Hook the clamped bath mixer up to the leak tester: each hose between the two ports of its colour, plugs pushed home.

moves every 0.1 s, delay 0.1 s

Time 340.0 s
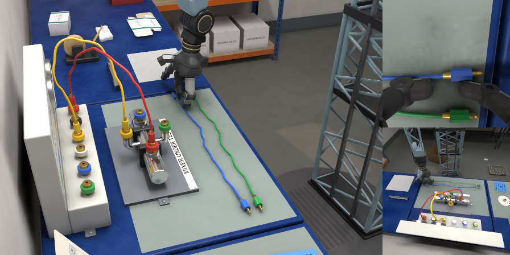C535 R492697577482598498471497596028t500473658i530625657m500525660r470622659e496516551

R491498497
R496493499
R500487500e502488498
R501477501500497499500e503478501
R500470500501493498500e505468505
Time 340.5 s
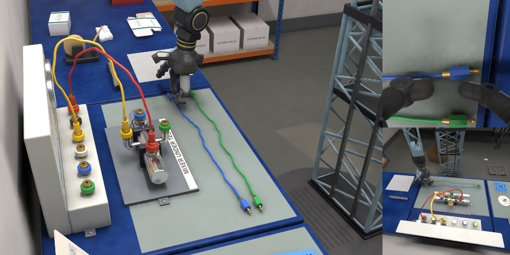C535 R489693576482598498471497596028t500473658i530625657m500525660r470622659e496513552

R498471501501488497500e505468511
R498478501501483496500e505474516
R496485501502479496500e503480519
R497492500503476495500e502487521
R497496500503475495500e501491521
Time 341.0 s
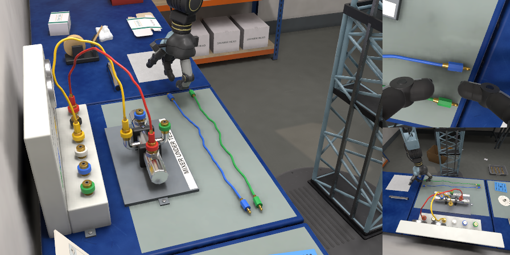C535 R488681576489599497444496583028t500473658i530625657m500525660r470622659e498499556

R497499500503476495500e501495521
R496500500504476496500
R497501500505476496500
R498502500505476496500
R497503500505476497500
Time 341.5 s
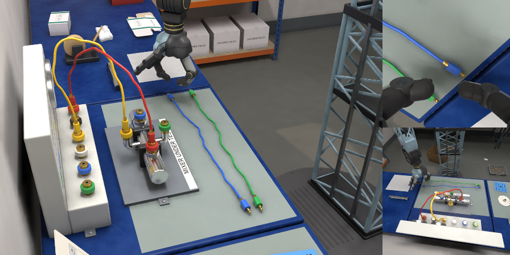C535 R486680577498600502413497549028t500473658i530625657m500525660r470622659e499496565

R497504501505477498500
R498504499505477498500
R498503499505480499500
R499503501504484500500e499506447
R499503499504486500500e501510441
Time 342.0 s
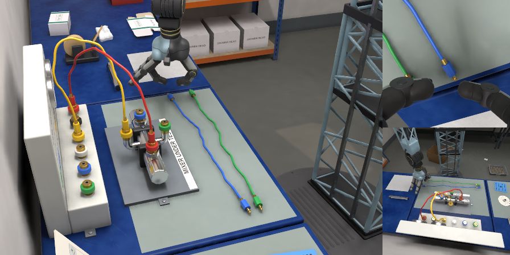C535 R485682577499599510401498510028t500473658i530625657m500525660r470622659e498498564

R499504499504486500500e504513438
R498504501504484500500e506517438
R498505501504484500500e508521442
R498506500504485501500e510522445
R498507500504486501500e511523451
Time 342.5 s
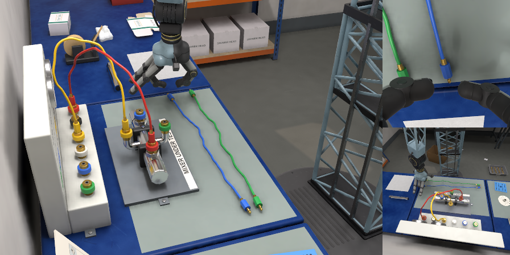C535 R484685577496599516402498482028t500473658i530625657m500525660r470622659e500505535

R499508501504489501500e510523460
R499508501503492501500
hold
hold
hold
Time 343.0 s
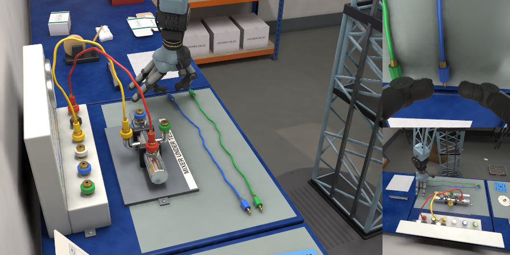C535 R483688577492598519405498468028t500473658i530625657m500525660r470622659e504515517

R500500500
R500501500500499500500
R500504500500497500500
R501508500500496500500
R502512499500496500500
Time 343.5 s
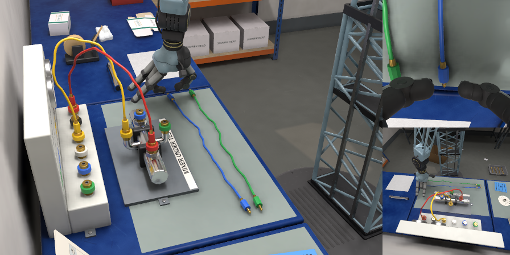C535 R483689577491598519406498465028t500473658i530625657m500525660r470622659e504517516

R502514500500495500500
R501514500500495501500
R501514500500497501500
R500512499500498500500
R500509501
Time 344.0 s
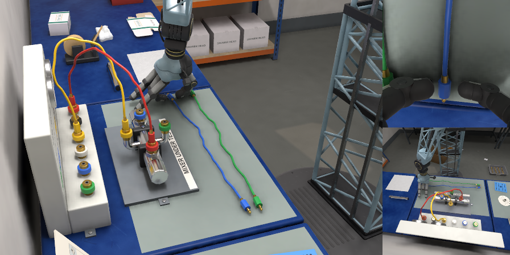C535 R484697577490598518409498458028t500473658i530625657m500525660r470622659e506528511

R500506501
R501504500
hold
hold
R500503499
R500502499t500500501m500499501r500503497
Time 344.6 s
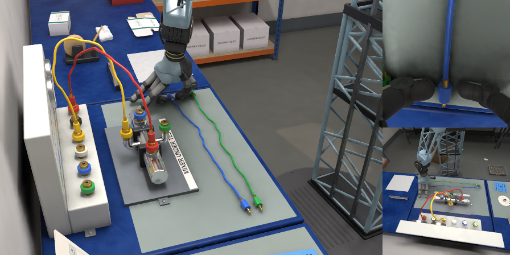C535 R484698577490598518409498458028t500474657i530625657m500524659r470622659e506529511

Rt500504501m500496501
Rm500496501
Rm500495501r500503497
Rt500503501m500495501
Rm500495501
Rt500503500m500495500
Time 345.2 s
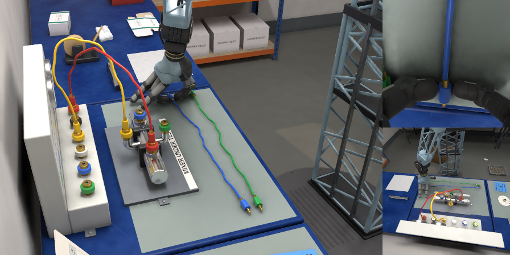C535 R484698577490598518409498458017t500478657i530625657m500518660r470621660e506529511

R500502500t500503500m500495500
Rt500502499i500499501m500494497r500503497
Rt500510494i500495505m500481489r500500499
Rt500518489i500493506m500471479r500497502
Rt500520488i500492507m500469476r500495504
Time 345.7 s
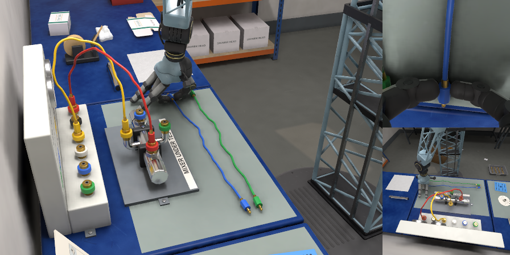C535 R484698577490598518409498458010t500480656i530624658m500513659r470618663e506529511

R501499501t500522488i500489509m500467476r500495504e501499498
R500491503499501498500t500521488i500489509r500497502
R498480506497501497500r500497502e490472524
R493471511493502496500i500491506e487462536
R491467514489504495500r500497502e485458549
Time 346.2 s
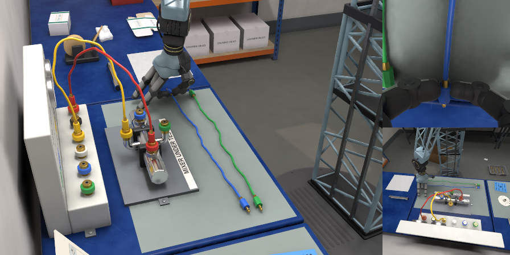C535 R483692578491599514409498459009t500482656i530612668m500514659r470610669e505524514

R488467516484506495500e484462562
R484470518480508496500
R484474516477509498500
R484476512476509501500
R484475505475508503500
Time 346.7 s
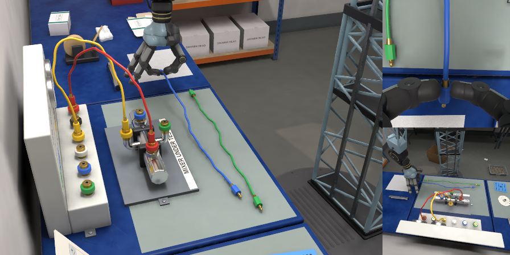C535 R475677586496598483404491472009t500482656i530602674m500514659r470607671e498507543

R484473499475508503500
R485470489474508502500
R487469478474508501500
R490470465475508499500
R492472453475508496500
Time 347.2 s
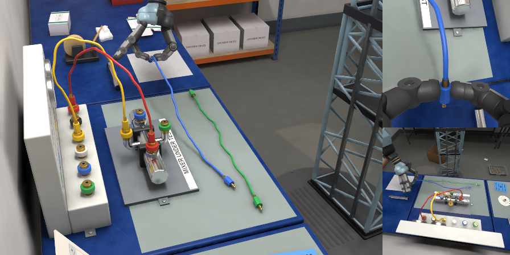C535 R468662579487582444402480493009t500482656i530602674m500514659r470607671e498501571

R494476443475508494500
R496481439475508493500
R498487437476508493500
R498492436476509494500
R499497437477509496500e497527519
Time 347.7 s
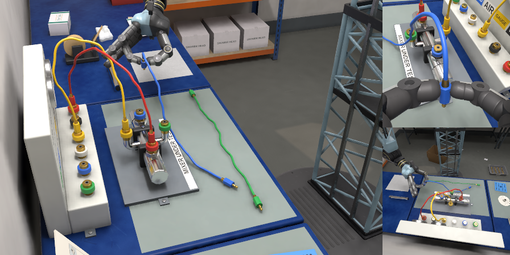C535 R466652548485554417401492513009t500482656i530602674m500514659r470607671e498503577

R499501441479509498500e497532520
R499505449482509501500
R499510455485508502500
R499516466489506502500
R500520479492504502500
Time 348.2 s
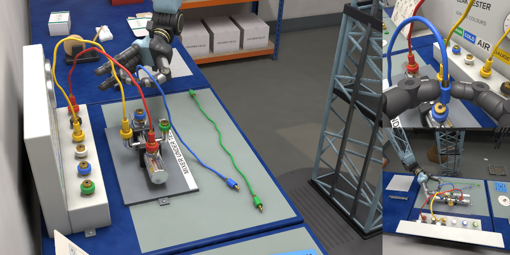C535 R465654520473526407404500528009t500482656i530602674m500514659r470607671e496518583

R500516490
Rt500520488i500505497r500498501
Rt500518490m500470479
Rt500515492i500503498m500474483r500496502
Rt500511494i500499500m500479487r500494503
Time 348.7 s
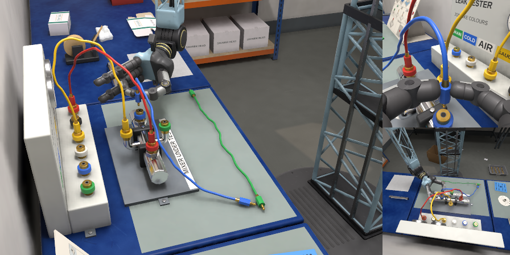C535 R465659516470521407405500531009t500482656i530605672m500514659r470605672e496529583

Rt500509496i500500499m500483490
Ri500504498r500496502
hold
hold
R500502501499500500500i500506496r500498500
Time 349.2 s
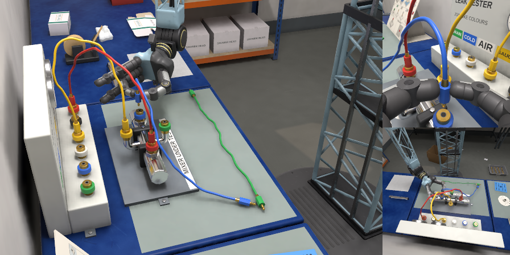C535 R464659516470521407405500531010t500481657i530603674m500514660r470599675e496529583

R501504501
R501506502499500500500r500498501
R500506502499500500500r500498501
R500507502
R500506501
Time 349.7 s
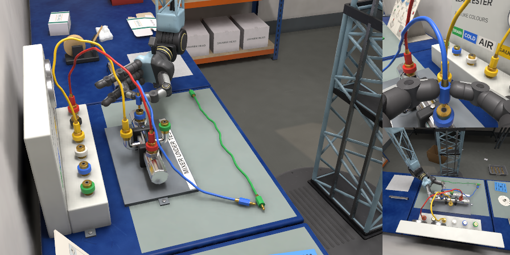C535 R465661517470519407405500531010t500481657i530604673m500514660r470596676e496532584

R500505500
R500505500
R501505500
R501505500
R500505500
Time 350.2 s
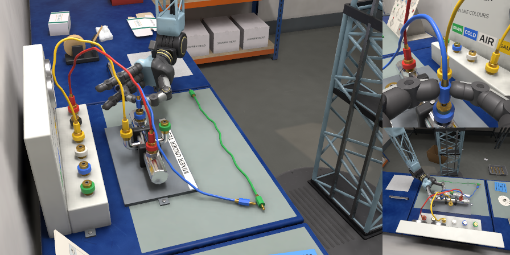C535 R465664517470519407405500531010t500481657i530604673m500514660r470595676e496535584

R500505500t500512493m500480487
R500506500t500514492m500477485
R501506500t500517490m500474482
R501507500t500518489m500471479
R501508500t500520487m500468476
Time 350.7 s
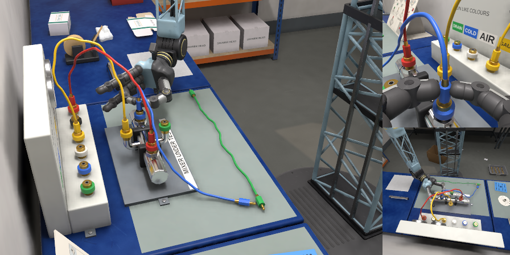C535 R465665517470519407405500531009t500481657i530604673m500513659r470595676e496537584

R501509500t500521487m500467475
R501510500
R501509500
R501510500
hold
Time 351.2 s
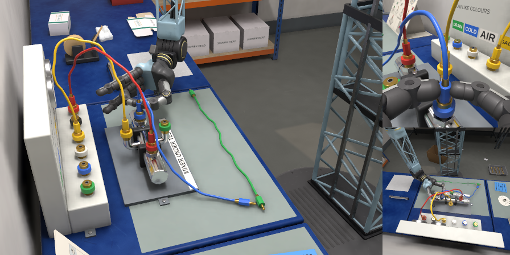C535 R465667517470519407405500531008t500482656i530604673m500513659r470595676e496538584

hold
R501505501
R500500501t500516491i500503498m500473483
R500500500499500500500t500506497i500501499m500490495
R500500500t500500499i500501500m500499500
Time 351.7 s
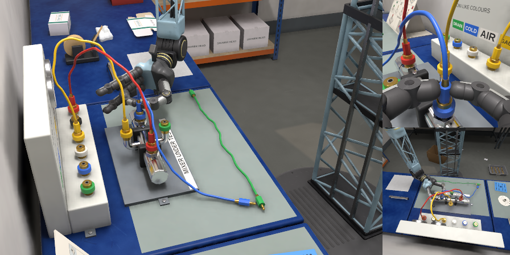C535 R465667517470520407405500531009t500481657i530604673m500513659r470595676e496537584

Rt500499500i500501499m500499500
Rm500500499
Rt500500499i500501500
Rt500498499m500503499r500504498
Rt500495500i500508495m500507500r500512494
Rt500494500i500513491m500507500r500517491
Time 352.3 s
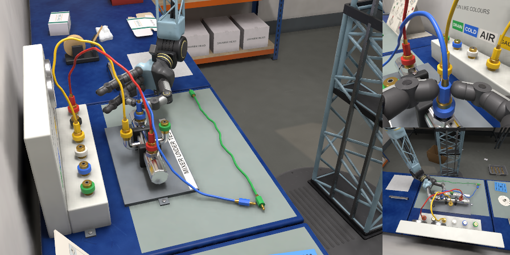C535 R465667517470519407405501531014t500479657i530604673m500516659r470595676e496538584

Rt500496501i500515489m500504501r500516490
R501499502t500499501i500513490r500514490
R507497513501501500500t500498501i500509493m500503500r500512490
R514494524503503499500t500499501m500502500r500509493
R522493523507507497500i500503497m500502500r500506495
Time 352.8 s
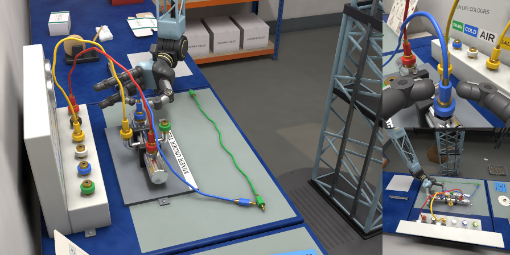C535 R466666519469519407405500531026t500474657i530622660m500523660r470619662e496537585

R528493513511512496500
R532495497512516495500
R534497485512518494500r500503498
R535500476510519494500e501490505
R534500471509519494500r500502498e504504521
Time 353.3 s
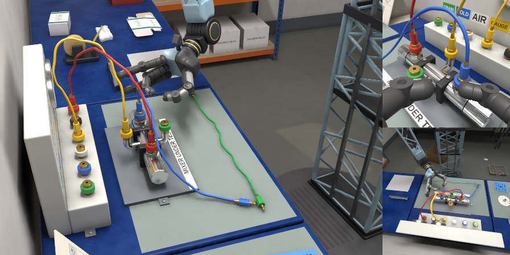C535 R480664523451538421415500553028t500473658i530625657m500524660r470623659e496523587

R531501469508518493500
R528500468507517493500e500519506
R526502465508516492500e498519492
R524502469509515490500e494508470
R523503469509514488500e492499453
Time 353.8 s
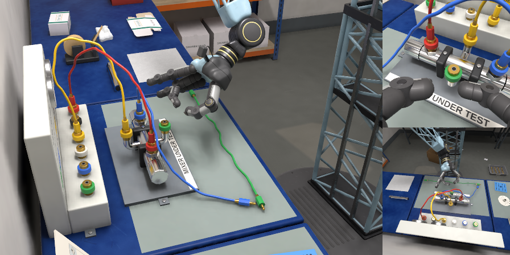C535 R496665507435555448437499578028t500473658i530625657m500524660r470625657e497530590

R521503469509513486500
R519503472510513485500
R517503474510512483500
R517503473509511482500
R515503473509511481500
